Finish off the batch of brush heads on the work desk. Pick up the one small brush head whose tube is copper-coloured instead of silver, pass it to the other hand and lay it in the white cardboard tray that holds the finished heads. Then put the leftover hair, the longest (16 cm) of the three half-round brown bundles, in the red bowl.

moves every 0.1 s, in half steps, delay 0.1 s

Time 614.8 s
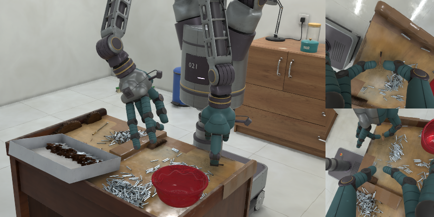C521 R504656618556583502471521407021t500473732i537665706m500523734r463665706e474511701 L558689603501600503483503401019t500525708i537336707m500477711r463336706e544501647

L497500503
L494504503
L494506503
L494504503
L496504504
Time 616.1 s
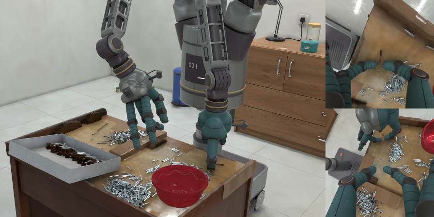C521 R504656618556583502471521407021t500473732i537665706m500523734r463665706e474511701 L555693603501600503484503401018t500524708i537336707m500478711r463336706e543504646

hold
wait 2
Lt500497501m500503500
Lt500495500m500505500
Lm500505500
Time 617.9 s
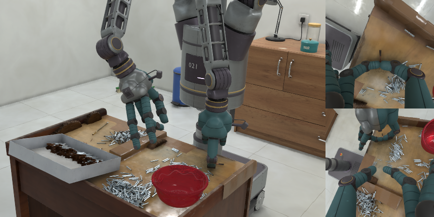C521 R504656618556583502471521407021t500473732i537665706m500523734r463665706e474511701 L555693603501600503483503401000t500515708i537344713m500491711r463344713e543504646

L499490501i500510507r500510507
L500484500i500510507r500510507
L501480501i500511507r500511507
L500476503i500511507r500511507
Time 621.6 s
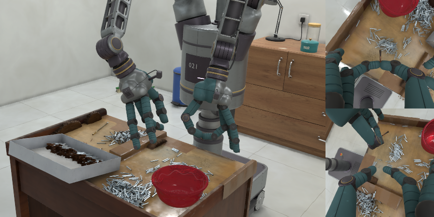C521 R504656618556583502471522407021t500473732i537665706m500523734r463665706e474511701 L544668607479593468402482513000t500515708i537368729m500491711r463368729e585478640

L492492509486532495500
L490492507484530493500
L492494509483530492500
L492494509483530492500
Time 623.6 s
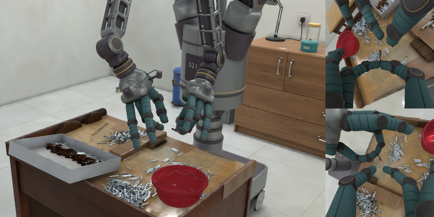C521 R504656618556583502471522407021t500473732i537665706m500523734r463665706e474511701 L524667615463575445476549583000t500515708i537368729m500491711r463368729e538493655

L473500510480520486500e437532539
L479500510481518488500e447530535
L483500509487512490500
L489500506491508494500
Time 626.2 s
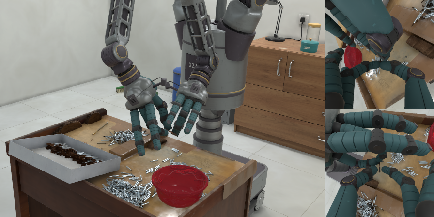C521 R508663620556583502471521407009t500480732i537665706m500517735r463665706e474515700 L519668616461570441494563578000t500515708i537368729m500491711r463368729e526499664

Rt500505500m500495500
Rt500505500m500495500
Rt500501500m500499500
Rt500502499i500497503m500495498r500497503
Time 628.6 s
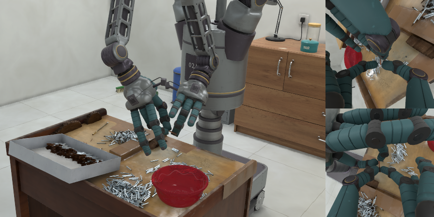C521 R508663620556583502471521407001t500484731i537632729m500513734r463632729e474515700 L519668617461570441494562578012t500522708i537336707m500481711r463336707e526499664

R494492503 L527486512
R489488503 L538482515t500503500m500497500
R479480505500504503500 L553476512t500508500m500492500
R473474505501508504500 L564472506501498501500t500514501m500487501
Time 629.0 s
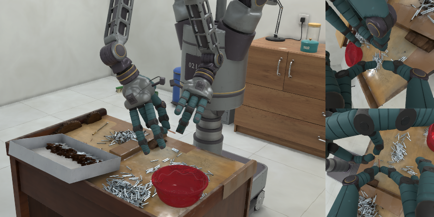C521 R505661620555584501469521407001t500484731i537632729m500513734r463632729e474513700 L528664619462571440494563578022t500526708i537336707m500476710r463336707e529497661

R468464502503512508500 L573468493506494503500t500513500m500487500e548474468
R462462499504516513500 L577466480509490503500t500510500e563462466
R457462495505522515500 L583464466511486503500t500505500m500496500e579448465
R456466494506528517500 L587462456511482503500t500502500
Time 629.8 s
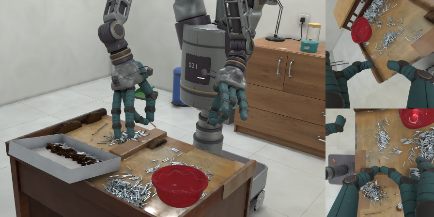C521 R486652616533594489432515428001t500484731i537632729m500513734r463632729e480493704 L565650605471578445474549583045t500538708i537336707m500465711r463336707e563475650

R447496488500532517500 L596458464511480503500e593444504
R447496485500532517500 L593458464510480501500
R449496484497532517500 L591458463510480501500
R450498485496534516500 L588462463508480500500
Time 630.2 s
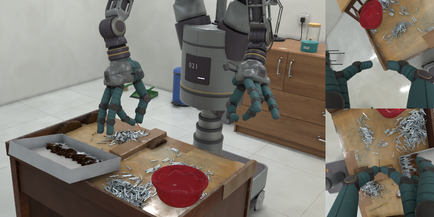C521 R476652613521596483418508444001t500484731i537632729m500513734r463632729e486490703 L583643598476582447462542582045t500538708i537336707m500465711r463336707e585463651

R449498487493534516500 L579464465507482498500
R447496485493532516500 L563470472507486498500e551474516
R449498487492532514500 L545476479504490499500e531484511
R449500487492534514500 L528484488501494499500e516494504
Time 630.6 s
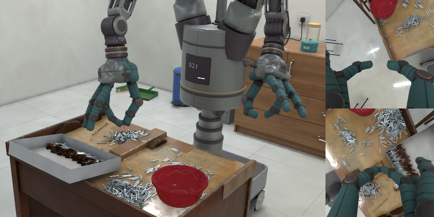C521 R464652609507597476406498466001t500484731i537632729m500513734r463632729e492488701 L597638592481585450454537580045t500538708i537336707m500465711r463336707e599455655

R449500487490534513500 L513490496
R449498484488532513500
R449498487488532513500 L500496503
R449500487488532513500
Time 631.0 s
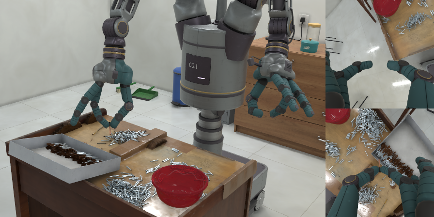C521 R452652606492595469401488491001t500484731i537632729m500513734r463632729e498488699 L599637591482585450453538580045t500538708i537336707m500465711r463336707e600455656

R453502482485532513500
R453506480483532512500
R456514477480532512500
R460518472480530512500
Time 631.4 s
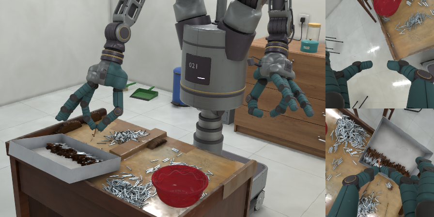C521 R442654600477590462403482516001t500484731i537632729m500513734r463632729e503492695 L599637591483585450453538580045t500538708i537336707m500465711r463336707e600455656

R465524467479530513500
R470528462478528512500
R474534464479524510500
R472536465482520510500
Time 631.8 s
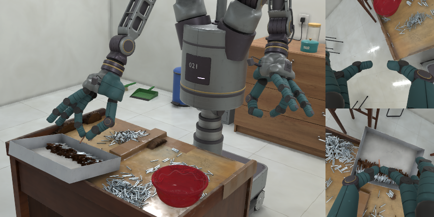C521 R433661591461581456411479540001t500484731i537632729m500513734r463632729e510504689 L599637591483585450453538580045t500538708i537336707m500465711r463336707e600455656

R477540469485516507500
R481540473487510507500
R484536482492504506500
R490530487
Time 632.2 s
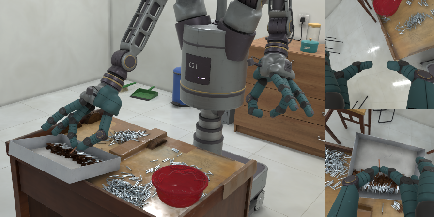C521 R429668586455577454415479548001t500484731i537632729m500513734r463632729e513517685 L599637591483585450453538580045t500538708i537336707m500465711r463336707e600455656

R493520493
R497514497
R499504499
hold
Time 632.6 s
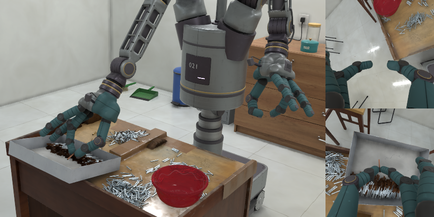C521 R427671584455576453415479548001t500484731i537632729m500513734r463632729e513522685 L599637591483585450453538580045t500538708i537336707m500465711r463336707e600455656

hold
hold
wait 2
L497496503
R499496504
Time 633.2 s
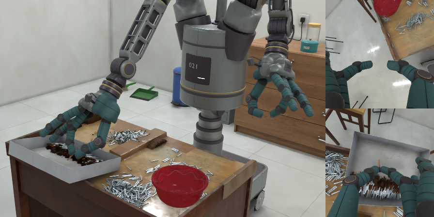C521 R428671584455576453415479548001t500484731i537632729m500513734r463632729e512522685 L599637591483585450453538580045t500538708i537336707m500465711r463336707e600455656

hold
hold
hold
R497498503
R496500501
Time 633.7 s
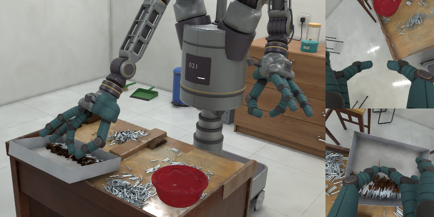C521 R427672584455576453415479548001t500484731i537632729m500513734r463632729e512522685 L599637591483585450453538580045t500538708i537336707m500465711r463336707e600455656

R492502500
R492502500
R492500500
R493500499
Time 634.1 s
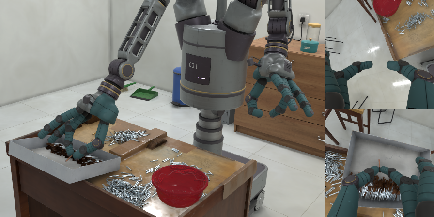C521 R426673584455576453415479548001t500484731i537632729m500513734r463632729e511524685 L599637591483585450453538580045t500538708i537336707m500465711r463336707e600455656

R491500497
R493502499
R493500499
R492500500
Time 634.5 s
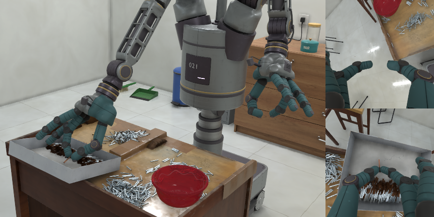C521 R424674583455576453415479548001t500484731i537632729m500513734r463632729e511526684 L599637591483585450453538580045t500538708i537336707m500465711r463336707e600455656

R492500500
R493502502
R494502500
R496502501
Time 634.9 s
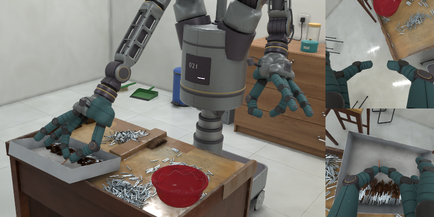C521 R423675582455576453415479548001t500484731i537632729m500513734r463632729e510528684 L599637591483585450453538580045t500538708i537336707m500465711r463336707e600455656

R499504501
R500506503
R499506504
R500506506
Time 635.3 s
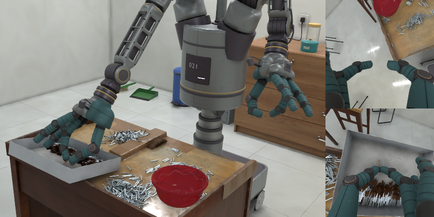C521 R422677582455576453415479548001t500484731i537632729m500513734r463632729e510530684 L599637591483585450453538580045t500538708i537336707m500465711r463336707e600455656

R501506504
R500496503
hold
hold
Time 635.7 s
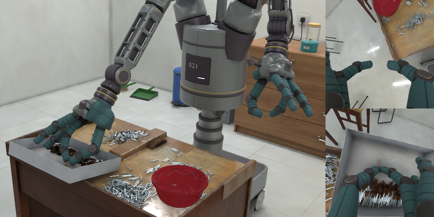C521 R423677582455576453415479548001t500484731i537632729m500513734r463632729e510530684 L599637591483585450453538580045t500538708i537336707m500465711r463336707e600455656

R499496504
hold
hold
hold
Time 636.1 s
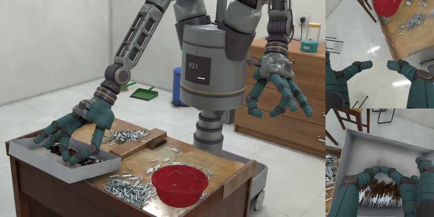C521 R422677582455576453415479548001t500484731i537632729m500513734r463632729e510530684 L599637591483585450453538580045t500538708i537336707m500465711r463336707e600455656

Rt500503499i500499500m500494498r500499500
Rt500501500m500498500
Rt500499500i500501500m500501500r500501500
Ri500501500m500501500r500501500
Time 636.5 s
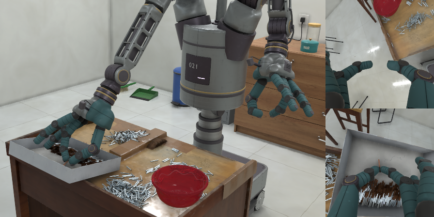C521 R422677582455576453415479548002t500484732i537632729m500514735r463632729e510530684 L599637591483585450453538580045t500538708i537336707m500465711r463336707e600455656

Rt500498500m500502499
Rt500497500m500502500
Rt500495500m500503500
Rm500503500
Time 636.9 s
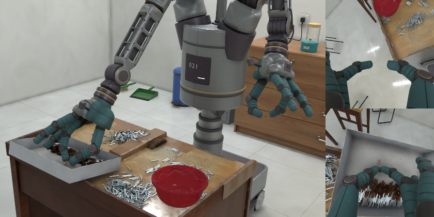C521 R422677582455576453415479548008t500481731i537633729m500517735r463633729e510530684 L599637591483585450453538580045t500538708i537336707m500465711r463336707e600455656

Rt500496500m500502500
Rt500497500
Rt500497500
hold
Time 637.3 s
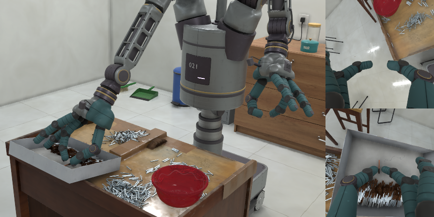C521 R422677582455576453415479548011t500479731i537633729m500518735r463633729e510530684 L599637591483585450453538580045t500538708i537336707m500465711r463336707e600455656

hold
hold
R500492506t500498501
R503484508
R506470511t500500501i500509495m500501500r500509495
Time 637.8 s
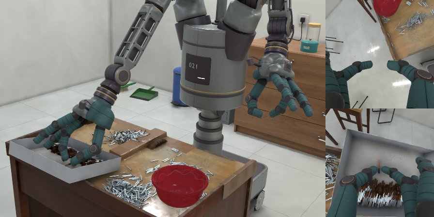C521 R423677582455576453415479548013t500477731i537633729m500518735r463633729e509529684 L599637591483585450453538580045t500538708i537336707m500465711r463336707e600455656

R510456515t500498500i500520488m500504500r500520488
R515442522503500500500t500493500i500521486m500510500r500521486
R516434529506500500500t500487500i500517488m500515500r500517488
R515434542507500498500t500483500m500518500
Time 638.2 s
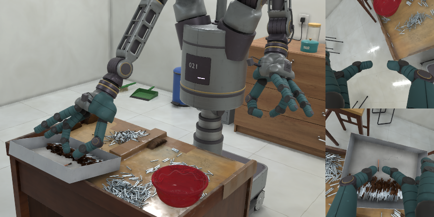C521 R425668586455576453415478547022t500474732i537651718m500524735r463651718e511516686 L599637591483585450453538580045t500538708i537336707m500465711r463336707e600455656

R505442558t500485500i500508493m500514500r500508493
R493456574506502497500i500506494r500506494
R482470588507504496500i500506494r500506494
R475482598506504494500i500511490r500511490
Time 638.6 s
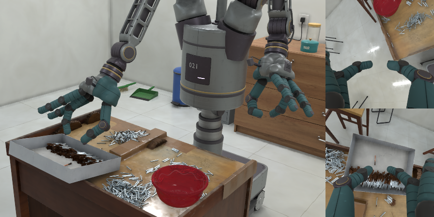C521 R426657601455578456415477547054t500457732i537654715m500540735r463654715e506499692 L599637591483585450453538580045t500538708i537336707m500465711r463336707e600455656

R469486604504506496500i500513489r500513489
R468490608506506494500
R469490607506506494500i500505495r500505495
R469492607506508494500
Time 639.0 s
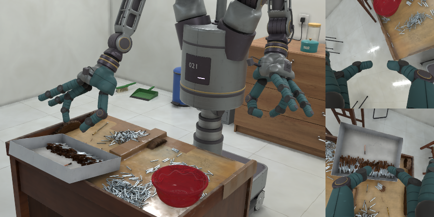C521 R420654622455580460416478549055t500457732i537665705m500540735r463665705e492487701 L599637591483585450453538580045t500538708i537336707m500465711r463336707e600455656

R469496607504508493500i500499501r500499501
R471502602503508494500
R471506600503506494500
R473512594504506496500e454494531
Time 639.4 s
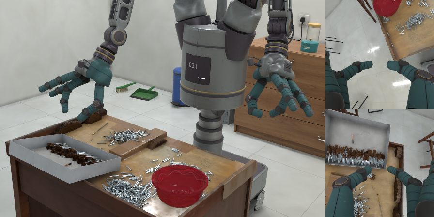C521 R415655643456582463418480553055t500457732i537665706m500540735r463665706e478481712 L598637591483585450453538580045t500538708i537336707m500465711r463336707e600455656

R473516588504508496500
R475520587503508494500
R475522587503508494500
R476522588501508496500
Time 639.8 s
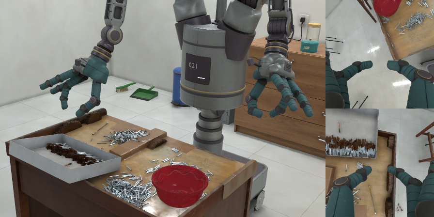C521 R410658659456583466420481557055t500457732i537665706m500540735r463665706e467481720 L599637590483585450453538580045t500538708i537336707m500465711r463336707e600455656

R476520585501508496500
R479518577501508496500
R484516565501506496500
R488510547
